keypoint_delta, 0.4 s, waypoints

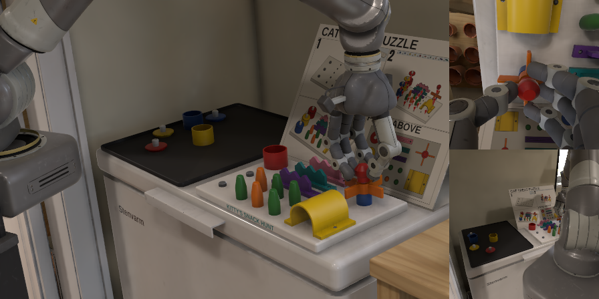R 199 500 1210, 0 100 0, -59 0 81, 24, tips 0 -19 174, 30 12 175, 0 28 180, -30 11 175. Base. Camera 591, -3 35 94, 100 9 0

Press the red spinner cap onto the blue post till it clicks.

R499500502503500495497500504t500497500i500503500m500503499r500503500 B500500500
